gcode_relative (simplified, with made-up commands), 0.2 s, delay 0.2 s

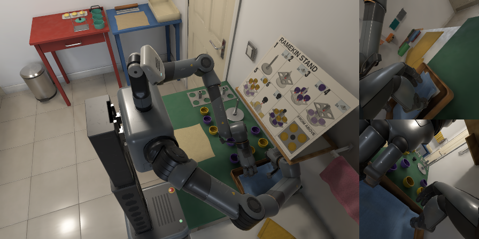R 623 -172 85, 29 6 -96, 6 100 8, 41, tips 17 18 124, 26 76 124, 6 76 125, -15 76 121. L 473 -163 77, 16 -10 -98, 7 99 -9, 40, tips 16 -19 124, 26 -75 125, 6 -75 125, -15 -75 121. Base. Camera 5 -607 1148, 18 62 -77, 95 -30 -1

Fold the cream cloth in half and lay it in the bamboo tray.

T1 G91 G1 X-0.4 Y-0.2 Z0.5 A0.0 B0.0 C0.0 S46.7
T2 G91 G1 X-0.5 Y-0.4 Z0.1 A0.0 B0.0 C0.0 S46.7
